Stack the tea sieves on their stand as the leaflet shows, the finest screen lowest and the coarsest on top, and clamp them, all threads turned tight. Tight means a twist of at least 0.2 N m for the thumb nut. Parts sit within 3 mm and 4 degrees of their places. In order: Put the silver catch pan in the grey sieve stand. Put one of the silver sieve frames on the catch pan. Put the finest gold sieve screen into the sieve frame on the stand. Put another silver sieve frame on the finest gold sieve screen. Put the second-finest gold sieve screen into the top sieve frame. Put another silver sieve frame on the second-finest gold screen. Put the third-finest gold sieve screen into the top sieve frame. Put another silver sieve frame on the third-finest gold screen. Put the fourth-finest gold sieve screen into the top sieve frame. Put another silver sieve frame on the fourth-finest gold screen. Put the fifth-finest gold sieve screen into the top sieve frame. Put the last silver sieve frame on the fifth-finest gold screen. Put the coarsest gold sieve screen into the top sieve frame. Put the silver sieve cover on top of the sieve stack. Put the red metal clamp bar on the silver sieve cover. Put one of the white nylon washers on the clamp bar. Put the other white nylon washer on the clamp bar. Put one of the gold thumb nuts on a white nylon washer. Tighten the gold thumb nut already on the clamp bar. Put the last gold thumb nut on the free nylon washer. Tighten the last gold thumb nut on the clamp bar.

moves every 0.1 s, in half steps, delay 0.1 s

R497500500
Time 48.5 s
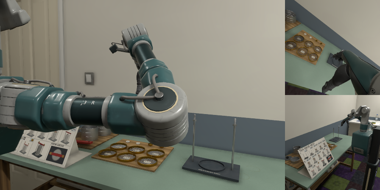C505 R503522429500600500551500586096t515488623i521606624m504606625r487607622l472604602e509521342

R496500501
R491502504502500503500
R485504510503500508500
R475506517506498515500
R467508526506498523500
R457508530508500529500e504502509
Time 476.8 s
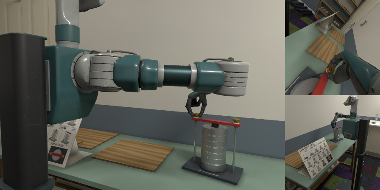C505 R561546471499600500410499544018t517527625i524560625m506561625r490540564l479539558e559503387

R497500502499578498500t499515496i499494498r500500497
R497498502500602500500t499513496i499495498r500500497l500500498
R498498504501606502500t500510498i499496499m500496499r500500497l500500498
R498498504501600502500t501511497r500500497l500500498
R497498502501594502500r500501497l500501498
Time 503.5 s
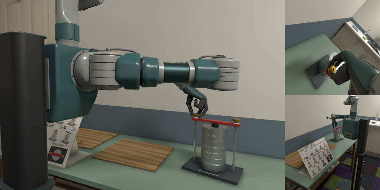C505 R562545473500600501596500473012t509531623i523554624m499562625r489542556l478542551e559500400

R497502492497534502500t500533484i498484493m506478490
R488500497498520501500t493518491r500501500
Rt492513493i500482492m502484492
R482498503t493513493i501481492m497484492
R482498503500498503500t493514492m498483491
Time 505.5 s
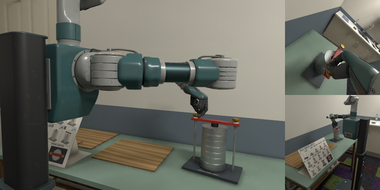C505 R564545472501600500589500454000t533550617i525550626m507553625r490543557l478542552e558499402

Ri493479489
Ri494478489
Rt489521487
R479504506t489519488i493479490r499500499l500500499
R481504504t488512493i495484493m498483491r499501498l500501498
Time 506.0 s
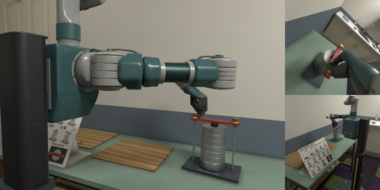C505 R564545472501600500589500455000t532552618i523551626m507554626r490543556l478542551e558499403

R486504501t487504497i495488495m498487494
R488504501t484498500i494495498m499490496r500501498l500501498
Rt484490502i496499499m501495498r500501498
Rt488488503i501499499r500500501l501499501
R496500498500500500500i500499500m500495498r500499503l501498504 B500500500
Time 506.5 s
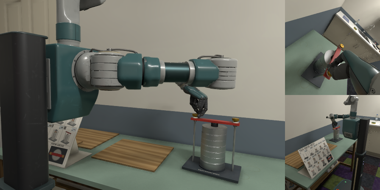C505 R564545472500600500589500455000t530548617i521551626m507554626r490544554l477543548e558499402

Rt488489503r500498504l501498504
Rr500498504l501499504
Rr500499503
hold
Rt490496503i500498500m499495498r500500501l501500501
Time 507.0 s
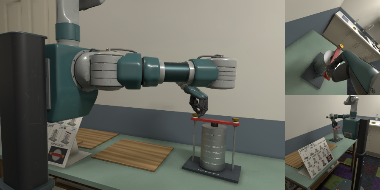C505 R565545472501600501589499454000t528544617i521550626m507552626r490542560l478541554e558499402

R490500497500496503500t490502501i499494498m499493496
R492498496500494503500t490505500i499492497m499492495r500501498l500500499e500490493
R494490495t490505500i500493497l500500498e502480489
R494480495498494501500t493503501m499493496e499474496
R490474497498488501500t493496503i502499500m500501499r500499501l500500501e500472493
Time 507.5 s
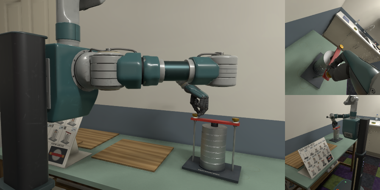C505 R565544471500600500590500456000t528546619i520550625m506550624r490542558l478541553e558497401

R488476504501480502500t492482505i502514502m500516502r500500502l501498503e499468488
R486482505501472502500t490473505i502521501m500521502r500497504l500499505e500468483
R488488504500470500500t491492503i502508499m500505501r500497504e500474480
R491494502500480500500t494500501i502505499m500502501r500498504l500500503e499480486
R494498499500492500500t497499500i501505498m500505500e500492493
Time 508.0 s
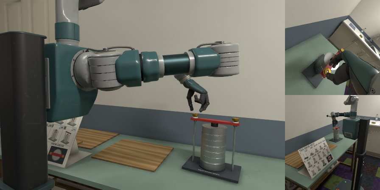C505 R563539472500600500597500474021t517527625i523564626m506563625r490539563l478539558e558490398

Rt499490500i500511499m500513500l501500501
Rt500488500i500512499m500513500r500501501l501500501
Ri500508500r500501501
Rr500501501
Rt500498500
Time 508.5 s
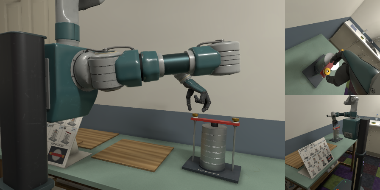C505 R563539472499600500597501476046t515516625i524577625m506578626r490540566l479539560e558489397

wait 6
R499502498
hold
hold
hold
R496504501502484499500t500503500i500497500m500497500
R494508502502468499500t500505499m500497499
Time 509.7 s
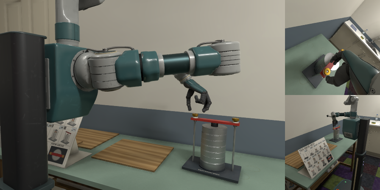C505 R563539472499600500597501477046t515516625i524577625m506578626r490540566l479539560e558489396

R494508499500460500500t501517497i499492499m500492498r500500498l500500498
R494508499500460500500t500503500i500498500m500498500r499500500l499500500
R493510500502460499500t501512498i499493499m500493499r500500499l500500499
R493510500502460499500t499493501i500502500m500502501r500500501l500500501
R494510499502462499500
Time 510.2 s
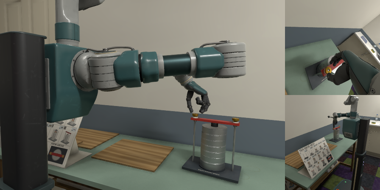C505 R562541472499600500600501509029t515527623i523571625m506571625r490540565l478539559e559491389

R496510501502462499500e498504464
R496510501502460499500e497502462
R497508500502460499500
R499508498502462499500
R497510500500462500500
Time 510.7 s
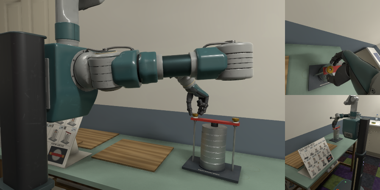C505 R562544472500600500588500547038t514520624i523573625m506573625r490540566l478539560e558493378

R497510500500462500500
R499508498502464499500t501503500i500498500m500497500
R498506497502474499500t501505500i500496500m500495500
R496502498500488500500m500495500
R496500501500494500500t500504500i500496500m500495500
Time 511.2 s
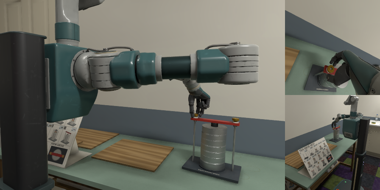C505 R562546472500600499571501571031t515524624i523570625m506570625r490540566l478539560e557495372

Rt500503500i500496500m500495500
R499502498500496500500t500503500m500495500
R499502498500496500500t500503500i500496500m500495500
R497500500500496500500t500503500i500496500m500495500
R497500500502500499500t500499500i500496500m500495500
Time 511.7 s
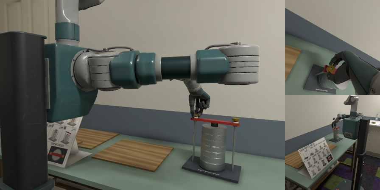C505 R562546472500600499568501573021t515527624i524565625m506562626r490540566l478539560e557495371

R497500500500524500500t500506499i500498500m500497499
R496502498498552501500t502521493i499492497m500491495r500501498l501500498
R494502499498566501500t503533487i498486495m499485492r500500497e508486551
R496502498500570500500t506536484i497484493m499482490r500500497l501500497
R497500500500570500500t509535485i497483494m498480490r500500497
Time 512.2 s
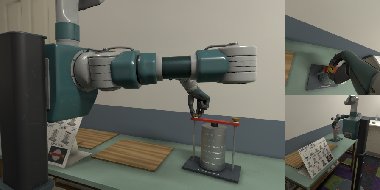C505 R562546472499600500587501550017t511530623i524562625m507562626r490540564l479539558e558494378

R497500500498570501500t512534485m498479490r500500497l501500498
R498500497498570501500t515533485m500483491r500500497l501501498
R498502497497566500500t518533485i496482493m505487493r500500497l500500498e498490564
R498498504500544500500t518532485i495476490m503493498l500500498
R499498508500520500500t512528487i495480493m501493498r500501497l500500498
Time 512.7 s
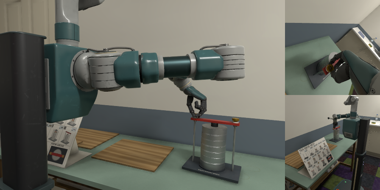C505 R561546471500600500599500486001t507540621i526562625m505548620r490540559l479540554e559492395

R499498508500508500500t512528487i494480493m500491497l500501498
R499498508500504500500t513525488m499492496
Rt512515494i496488495m500498498r500500502l500500501
Rt510495502i499501499m501510501r500499504l500499504
Rt506479504i498511500m501521503r500499508l500499507
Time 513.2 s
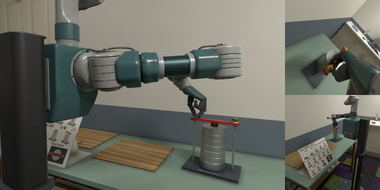C505 R562546471500600500598500479000t504543620i525561625m506549622r490541558l478540553e559492396

R496498508t507478504i499512500m501522503
Rt511480503i499510500m501514501r500501503
Rt508491501i499503500m500505500r500500502
Rt504499500
Rt500502500i500499500
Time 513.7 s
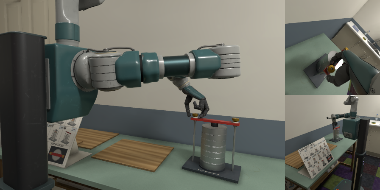C505 R561546472500600500598500480040t515518624i524573625m507573625r490540565l478539559e559491397

R497500500500500500500t499503500
hold
hold
R497482500500494500500t500497500i500504500m500503500e500504490
R496462498500488500500t500491500i500509500m500509500
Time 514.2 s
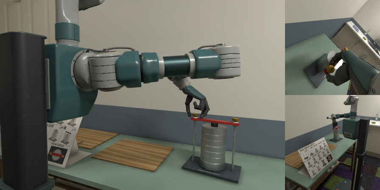C505 R562546472499600500598501480037t515521624i524573625m507573625r491540566l478539559e559491397

R492438489500478500500t500488500i500512500m500512500
R485422476500472500500
R471424454502468499500t500495500
R461432437500468497500
R456438431499470498500
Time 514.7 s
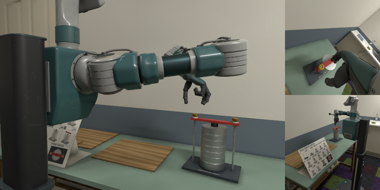C505 R557527463500600500600500506062t515509624i524585625m507585625r491540566l478539559e558489383

R458444437500472500500e489492431
R466458448500478500500
R475472463498486501500
R487488482498492501500
R494496495
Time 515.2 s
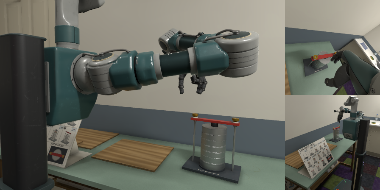C505 R550517452500600500597500523062t515508624i524585625m507585625r491540566l478539559e556488371

hold
hold
hold
hold
hold
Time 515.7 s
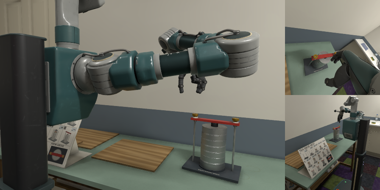C505 R550516452499600500597501523062t515508624i524585625m507585625r491540566l478539559e556488371

hold
hold
hold
hold
hold
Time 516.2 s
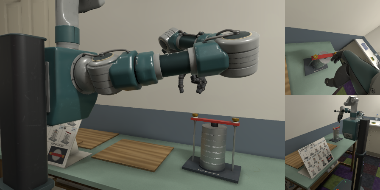C505 R550516452499600500597501523062t515508624i524585625m507585625r491540566l478539559e556488371

done
